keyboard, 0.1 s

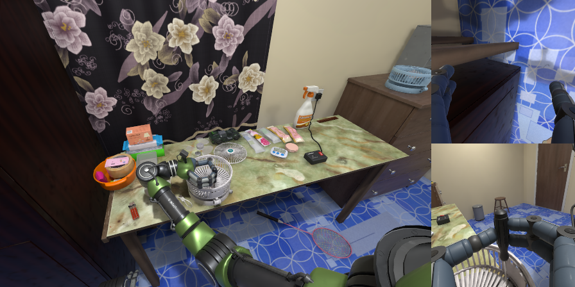R 5 470 440, 96 0 -29, -29 0 -96, 10, tips 0 -14 128, 12 13 130, -12 13 130. L -317 915 214, -14 86 48, 23 50 -83, 126, tips 0 75 145, 12 -74 147, -12 -74 147. Camera 1354, 0 61 80, 100 0 0

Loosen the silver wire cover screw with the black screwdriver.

R> f2 x10
